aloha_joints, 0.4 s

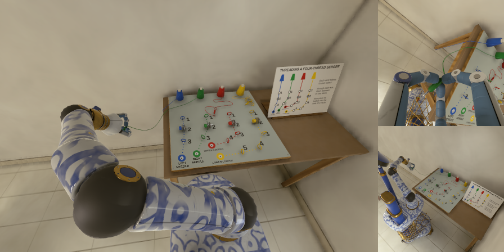R joints -94 44 -57 84 7 57 129, 449 394 915, 49 -19 -85, 6 -96 26, 9, tips 0 -13 132, 10 5 131, -12 6 132. Torso joints 412. Base. Head -7 51. Camera 15 143 1430, 62 -7 -78, -11 -99 0
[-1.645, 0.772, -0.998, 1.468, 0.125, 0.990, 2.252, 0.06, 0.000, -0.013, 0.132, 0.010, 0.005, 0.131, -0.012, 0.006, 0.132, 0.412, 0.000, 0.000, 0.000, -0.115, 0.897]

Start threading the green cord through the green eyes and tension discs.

[-1.645, 0.771, -0.998, 1.469, 0.125, 0.990, 2.252, 0.00, 0.000, -0.010, 0.130, 0.007, 0.003, 0.128, -0.009, 0.003, 0.130, 0.412, 0.000, 0.000, 0.000, -0.115, 0.897]
